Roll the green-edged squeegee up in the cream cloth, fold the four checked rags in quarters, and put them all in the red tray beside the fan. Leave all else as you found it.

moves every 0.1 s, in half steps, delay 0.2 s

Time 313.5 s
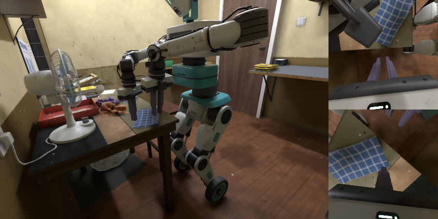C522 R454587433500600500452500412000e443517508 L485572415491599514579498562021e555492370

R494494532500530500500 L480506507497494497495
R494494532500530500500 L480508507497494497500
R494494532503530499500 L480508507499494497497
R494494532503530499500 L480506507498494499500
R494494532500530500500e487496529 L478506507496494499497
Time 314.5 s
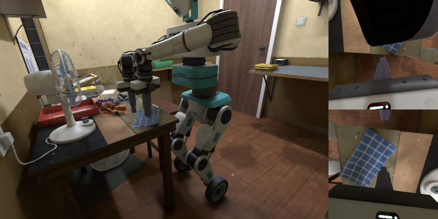C522 R451583451500600500412500453000e436519525 L473576419496600508571498571000e539493375

R494494532503530499500 L480506507497494497500
R497498531502530501500 L480506507
R501502530500530500500 L482508508498496499500
R501506530500530500500 L483510511498496499500
R501508530500530500500 L483512511498496499500
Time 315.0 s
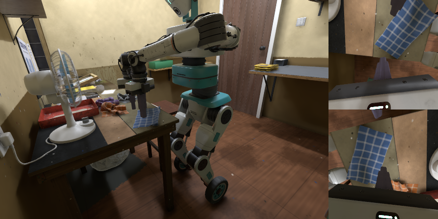C522 R449582459500600500402500481000e434520533 L468578421498600505567498574000e532493379

R503508531501530498500 L484512509498496499500
R503508531501530498500 L484512509498496499500e482498512
R504508529500530500500 L483510511
R504508529500530500500 L483510511498496499500
R503508531502530501500 L486512509498496499500
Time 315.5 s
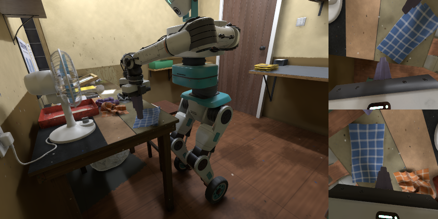C522 R450583468500600500400500510000e434522541 L464581424499600503564498577000e526495383

R503508531502530501500 L484512509498496499500
R504508529500530500500 L484510509498496499500
R503508531500530500500e500500532 L485510511498496499500
R503508531501530498500 L483512511
R502506529501528498500 L484512509500498500500
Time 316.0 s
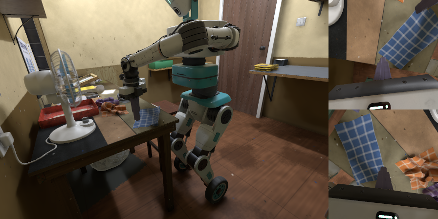C522 R451586476499600500408500538000e434525549 L459584426500600501561499579000e521496387

R502506522500522500500 L487508506498496499500
R502504516500516500500 L492504505
L497502503
R502502501500502500500
hold
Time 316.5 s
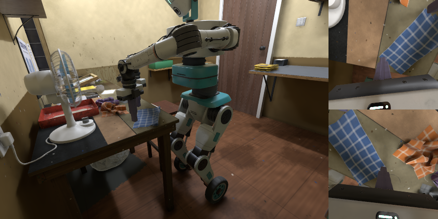C522 R452587483500600500419500559000e435525556 L455586429500600500559500581000e517498391

R500500500
hold
hold
R499512502500504500500 L493514497500504500500
R497524503500508500500 L490524494500508500500
R496526505500508500500 L491526495500508500500
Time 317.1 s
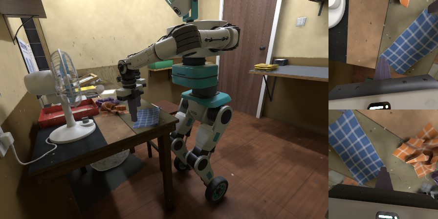C522 R452588483500600500420500560000e435525556 L455587429500600500559500581000e517498391

R499520504 L494522498
R500518500 L498522499500502500500
R500516500 L498518499
R500510500 L498510499
hold
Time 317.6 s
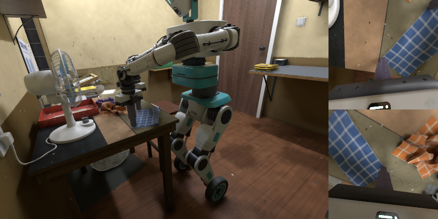C522 R451594484500600500422500563000e436528558 L453593428500600500563500578000e515502392

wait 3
R500502500 L502502501
R500504500 L502504501
R500506500 L500506500
R500506500 L500506500
hold
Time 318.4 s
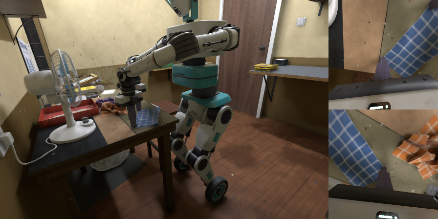C522 R451595484500600500422500563000e437528558 L453595428500600500563500578000e515503393

R500506500 L500504500
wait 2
R505506504500498500500 L511504504500496500500
R513502511501492498500 L532502512500490500500
R524502520501484498500 L556502522500484500500
R531504525500478500500 L576504530500478500500
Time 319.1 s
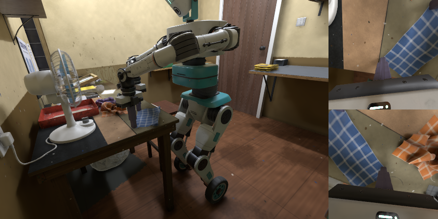C522 R451595484500600500422500563000e437529558 L454595428500600500562500578000e516503392

R537504527500474500500 L589504536500474500500
R539506528503472499500 L592506540501472498500
R539506526503472499500 L591506542501472498500
R541506527501472498500 L593506542501472498500
R542506525501472498500 L594506545501472498500
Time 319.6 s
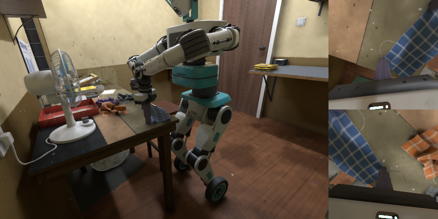C522 R460595490500600500411500545000e437528562 L474595436499600500545501589000e523502385

R543506523502472501500 L594506545501472496500
R535506520502474501500 L581506540501474496500
R528506515501480498500 L559506529501480498500
R517506511501488498500 L538506519501488498500
hold
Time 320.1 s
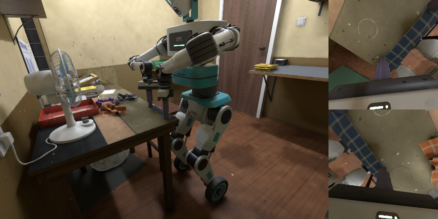C522 R470595496499600500402499521000e438529564 L497595448499600500521500598000e527505382

R503508503
hold
R501506503
hold
hold
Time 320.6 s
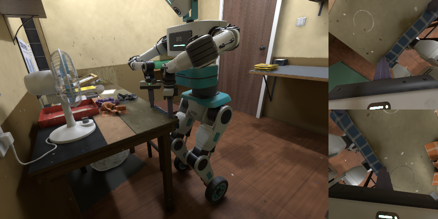C522 R472595497500600500401500516000e438529564 L501595450499600500515500599000e528507382

hold
hold
hold
hold
hold
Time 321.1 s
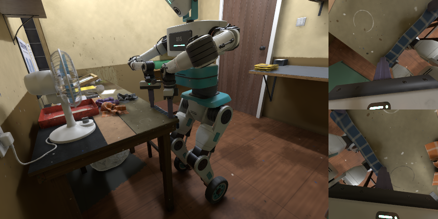C522 R472595497500600500401500516000e438529564 L501595450499600500515500599000e528507382

hold
R501508503 L504506501
L506504502
R503506503 L506504502
R507506505 L506504502499500497500
R507506505 L507504503
R506506507 L507504503
R506506507 L507504503
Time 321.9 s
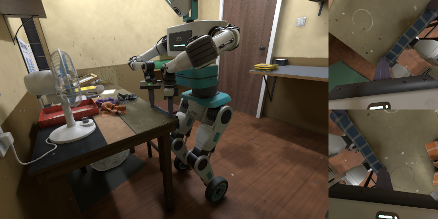C522 R473595497500600500401500516000e438530564 L502595451500600500515500599000e527507383

R506504507 L507504505
R505506504503500499500 L507504505
R503506503 L506506502
R503506503 L504506501
hold
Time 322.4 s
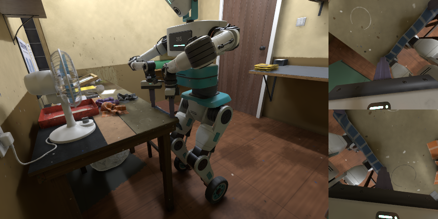C522 R474595498500600500401500516000e438530564 L504595452500600500515500599000e527507383

L502504501
hold
hold
hold
L502506501
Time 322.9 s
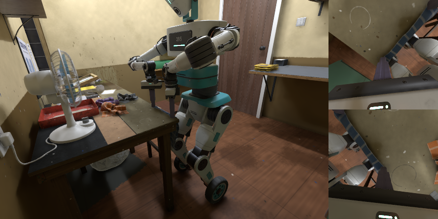C522 R474595498500600500401500516000e438530564 L504595452500600500515500599000e527507383

hold
hold
hold
hold
hold
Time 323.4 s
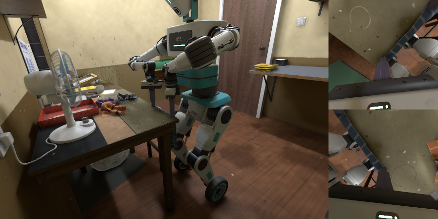C522 R474595498500600500401500516000e438530564 L504595452500600500515500599000e527508383

hold
hold
hold
hold
hold
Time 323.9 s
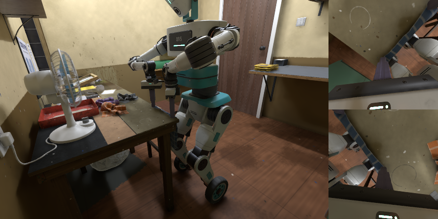C522 R474595498500600500401500516000e438530564 L504595452500600500515500599000e527508383

hold
hold
hold
hold
hold
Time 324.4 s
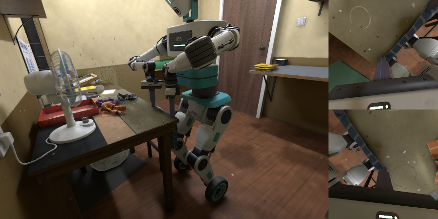C522 R474595498500600500401500516000e438530564 L504595452500600500515500599000e527508383

hold
hold
R498506499501502498500 L497504497
R491506495 L491504490498502499500
R484504487500504500500 L482504485498504499500
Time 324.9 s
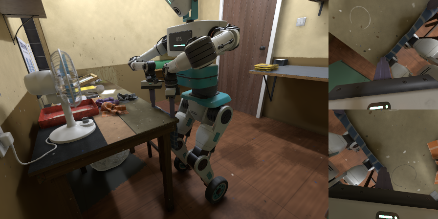C522 R474595498500600500401500516000e438530564 L504595452500600500515500599000e527508383

R475504482499506502500 L476502480500504500500
R470504478 L470502473500504500500
R468504473500504500500 L465504469500504500500
R463504468 L462504466
R458506464500502500500 L459504463500502500500
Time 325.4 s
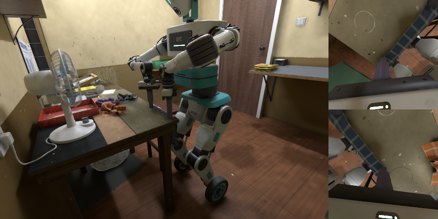C522 R470595495500600500402500519000e438529563 L500595448501600500518500598000e528506382

R456506464 L457504462
R456506464499502502500 L455504461499502502500
R456506464499504502500 L456506459
R456506464 L456506459
R454508463 L455506461498502499500
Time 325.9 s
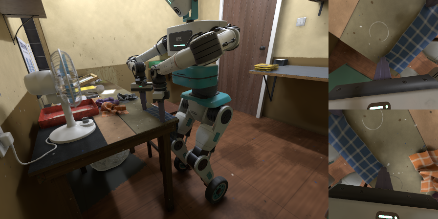C522 R459595486501600500402501521000e436528557 L489595439501600500521500598000e530505380

R454508465 L455506461
R453508467 L454506463
R452508469 L454506465
R450508470 L453506467
R450508470 L452506469
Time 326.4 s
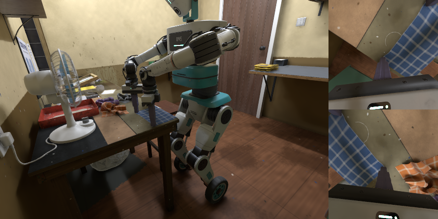C522 R448595476501600500402501522000e435528550 L477595429501600500522500598000e529505381

R450508470 L450506468
R451508470 L451506466
R450508470 L451506466
R450508470 L452506469
R451508470 L452508469
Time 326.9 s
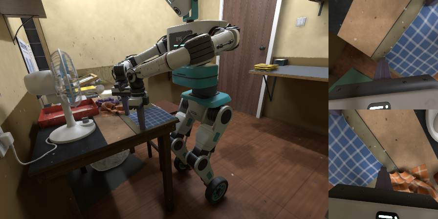C522 R435595468501600500402501522000e435526543 L464595421501600500522500598000e525506384

R451508470 L451506466
R450508470 L453506467
R450508470 L452506469
R458506475 L459504473
R470506482 L471506480
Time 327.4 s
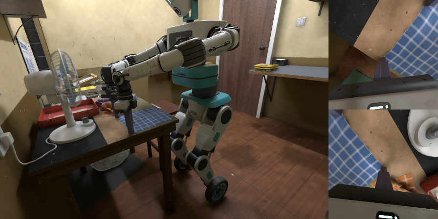C522 R422596460501600500402501522000e436525533 L452595413501600500522500598000e519508389

R483506489 L483506489
R491508495
hold
hold
R499492502 L499492497
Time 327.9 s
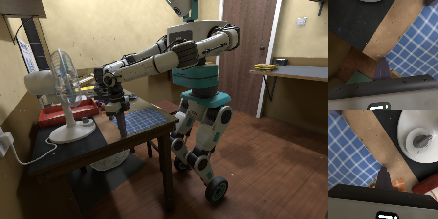C522 R415596456501600500402501522000e437523527 L445595409501600500522500598000e515509393

R499480502 L499480497501500503500
R500482500 L500482500
hold
hold
R498500499
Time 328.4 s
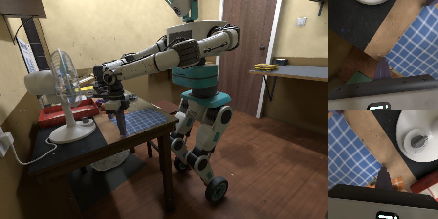C522 R415593456500600500402500522000e436522528 L445593408500600500522500598000e516508392

R500500500500500500540 L500500500500500500540
R503498499 L500498504
R505498498 L502498507
R507498498 L502498507
R510498497 L502500507
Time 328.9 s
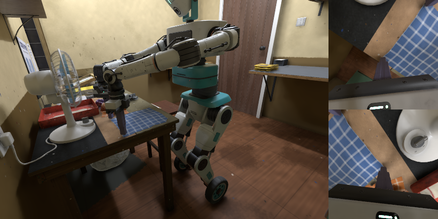C522 R415593456500600500402500522000e436522528 L445592409500600500522500598000e516508392

R507498498 L502500507
R507498498 L502500507
L500500504
hold
hold
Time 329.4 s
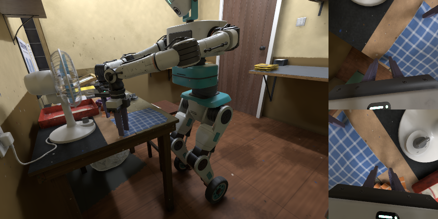C522 R417592455500600500402500522040e436522528 L445592411500600500522500598040e516507392

L500500500
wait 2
R500508500 L500506500
R502514501 L500514500
R502516501 L502518501
R502514501 L502514501
R502510501 L500508500
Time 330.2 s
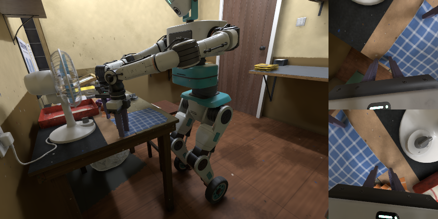C522 R418594455500600500402500522040e436523528 L445594411500600500522500598040e516508392

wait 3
R500502500 L500502500
R500504500 L500504500
R500508500 L500506500
R500510500
R500512500 L500508500
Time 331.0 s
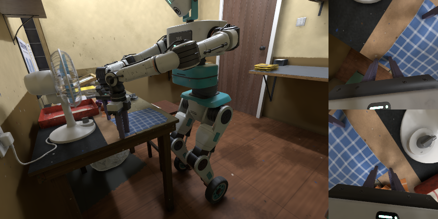C522 R418596455500600500402500522040e437524528 L445595411500600500522500598040e516509393

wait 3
R501512498502500501495 L499508502500500500495
R504510495 L496508505
R505508493500500500495 L495506509499500497495
R505508491 L495506509499500497495
R505508491500500500495 L495506509
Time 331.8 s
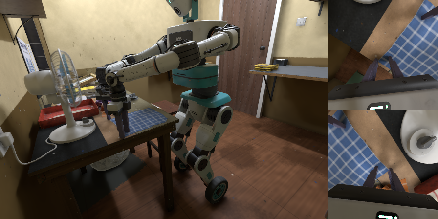C522 R418596455500600500402500522040e437524527 L445596411499600500522500598035e516510393

R508508490 L495506509500500500495
R505508493502500501495 L495506507
R503508497 L499508504500500500495
R501510498500500500495 L499508502
L500508500501500498495
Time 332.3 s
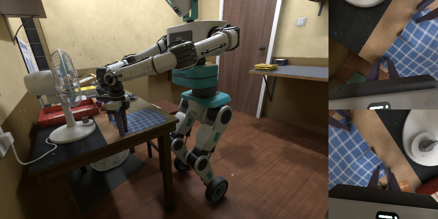C522 R419596453500600501402500522025e438524525 L444595413500600500522500598025e514510395

R499512502500500500495
L500508500500500500495
R499510502502500501495
R499512502 L500510500500500500497
R499512502502500501497
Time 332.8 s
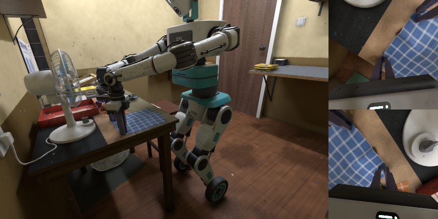C522 R420596453500600500402500522015e438524525 L444596414500600500522500598011e514510395

L501510498501500498497
R499512504500500500497
L502510501
hold
hold
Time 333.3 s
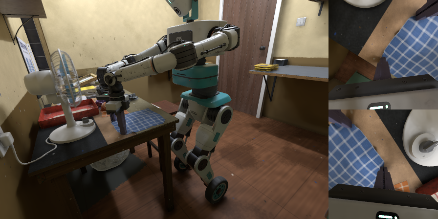C522 R420596452499600500402499522002e438524525 L443595414500600500522500598000e514510395

R499498504503500499500 L503496499
R499484504503500499504 L503482499
R498470499 L502472501
R500466500 L502470501
R500480500 L500480500
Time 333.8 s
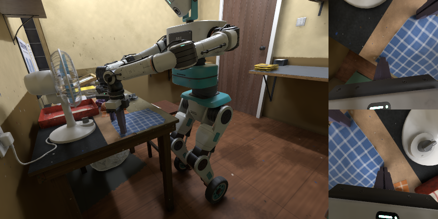C522 R419593453500600501402500522002e437524525 L444593414501600500522500598000e514509395

R500494500
hold
hold
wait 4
L502502501
hold
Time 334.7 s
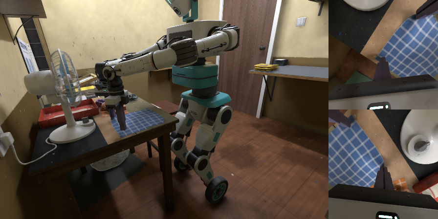C522 R419590453500600501402500522003e437522525 L444590414501600500522500598000e515507394

hold
hold
R500500496 L497504497499500502540
R499500491 L497508492
R500500489 L497510490
R499500491 L495508490
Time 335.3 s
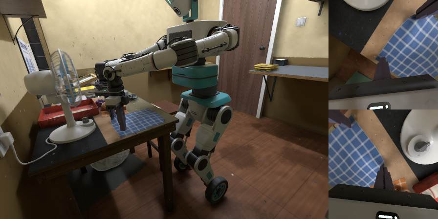C522 R420590452500600501402500522003e437522525 L444590413500600500522500598000e515507394

R500500489 L495506492
R499500491 L494506493
R500500496 L496506494
hold
hold
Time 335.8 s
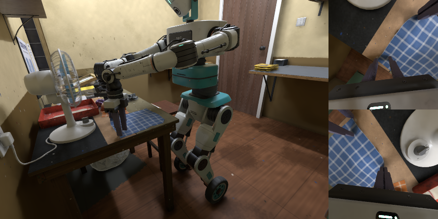C522 R419590450500600501402500522003e438521522 L443592411500600500522500598040e514509394

hold
L501506498
L500512496
L500514494
L500512496
L501508496
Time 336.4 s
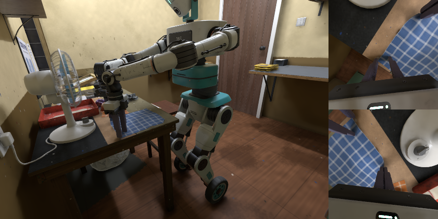C522 R419590450500600501402500522003e438521522 L443594410500600500522500598040e514510395

hold
hold
hold
L500502500
L500504500
L500506500
hold
L500508500
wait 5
L500508500500500500495
hold
L500506500
hold
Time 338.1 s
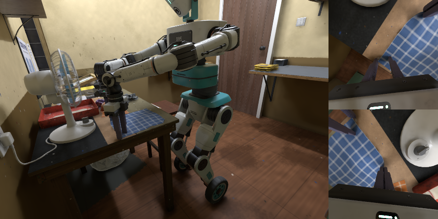C522 R419590450500600501402500522003e438521522 L443596410500600500522500598040e514511395

L500508500
L500508500498500499495
hold
L500508500501500498495
hold
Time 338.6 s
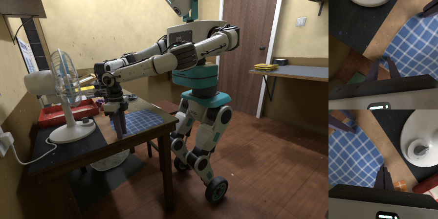C522 R419590450500600501402500522003e438521522 L443596410500600499522501598030e514511395

L501506498500500500495
L501508498
L501508498500500500495
hold
L502508501500500500495
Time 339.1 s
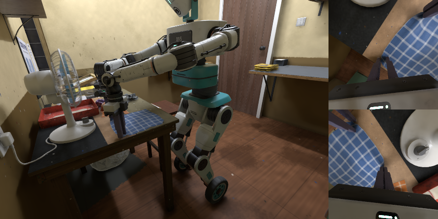C522 R419590450500600501402500522003e438521522 L443596410500600500522500598016e514511395

hold
L503508499498500499497
hold
R500502500 L503508499501500498497
hold
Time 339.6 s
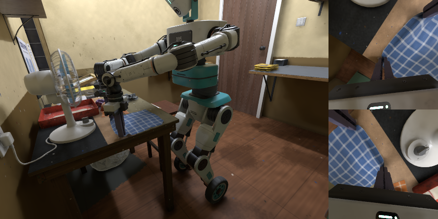C522 R419590450500600501402500522003e438521522 L443596410500600499522501598007e514511395

L502508501
hold
hold
hold
L502510501
hold
hold
hold
hold
hold
hold
L502508501
hold
hold
L502510501
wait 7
L502508501
hold
L502510501
hold
hold
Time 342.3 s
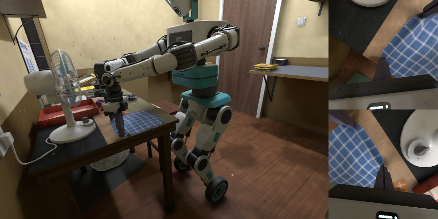C522 R420590450500600501402500522003e438521522 L443595410500600500522500598000e514511395

hold
hold
hold
hold
L502508501
hold
L502510501
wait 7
R500500504 L504508506
R500502511 L508508514
R501502513 L508508518
R503502514 L508508518
R503502514 L508508518
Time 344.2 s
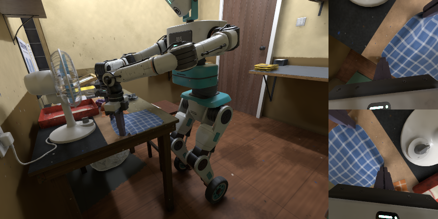C522 R420590451500600501402500522003e437522523 L443595411500600500522500598000e514511395

R501502513 L509508516
L506508511
R499502502
hold
hold
